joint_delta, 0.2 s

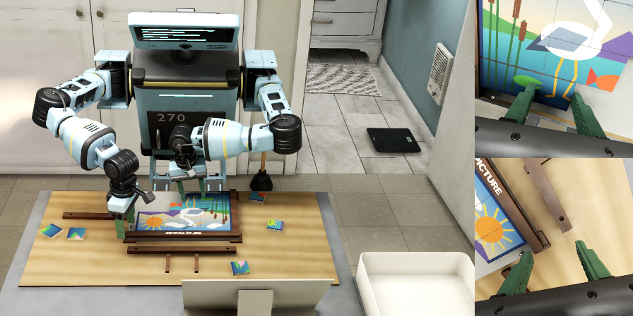R joints 127 27 -109 82 -77 79 -23, 575 -161 82, 0 0 -100, 96 -27 0, 63. L joints 114 13 -97 113 88 -93 -80, 365 25 42, 0 16 -99, 0 -99 -16, 53. Torso joints 419. Base. Camera 1920 45 1173, -84 6 -54, 5 100 4

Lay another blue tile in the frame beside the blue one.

L502489503491506494502499 B500500500
